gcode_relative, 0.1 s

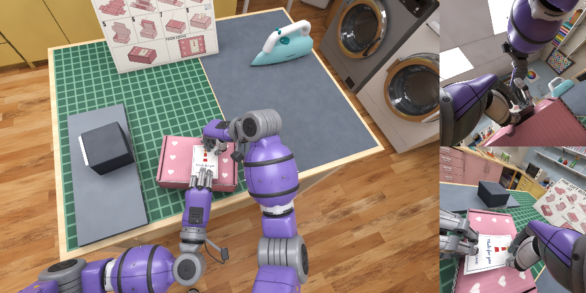R 550 -136 91, -12 3 -99, 54 84 -5, 10, tips 15 34 125, 21 59 125, 4 59 125, -13 62 122. L 456 -122 105, 87 2 -50, -50 0 -87, 17, tips 15 -30 125, 24 -62 126, 6 -61 125, -10 -40 66. Base. Camera 257 -140 719, 44 -2 -90, 8 -99 6

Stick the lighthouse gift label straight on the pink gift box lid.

T1 G91 G1 X0.0 Y0.0 Z0.0 A0.0 B0.0 C0.0 S15.5
T2 G91 G1 X-9.3 Y-0.7 Z1.4 A0.0 B0.0 C0.0 S15.2
T2 M100 (thumb) 0.2 -1.3 0.0
